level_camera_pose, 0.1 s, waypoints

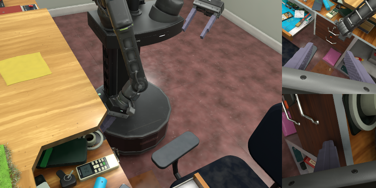R -102 863 689, -54 79 -29, -70 -61 -38, 0. L 245 508 916, -47 62 -63, -80 0 59, 70. Camera 1578, 5 68 73, 100 -7 0
R475716422446579471430439462000 L561627479453562437420500559070

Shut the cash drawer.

R474716422446579471431439462000 L561627479453561437420500560070
